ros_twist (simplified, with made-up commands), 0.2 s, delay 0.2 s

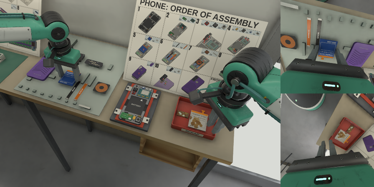R 401 -393 110, 0 0 -100, 92 39 0, 13. L 650 74 21, 0 0 -100, 28 96 0, 57. Camera 97 -178 594, 64 -2 -77, 2 -100 5

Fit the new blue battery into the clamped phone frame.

right_twist: {linear: {x: 0.000, y: 0.000, z: 0.000}, angular: {x: 0.00, y: 0.00, z: 0.00}}
right_gripper: {position: 0.013}
left_twist: {linear: {x: -0.032, y: -0.064, z: 0.062}, angular: {x: 0.00, y: 0.00, z: 0.00}}
left_gripper: {position: 0.047}
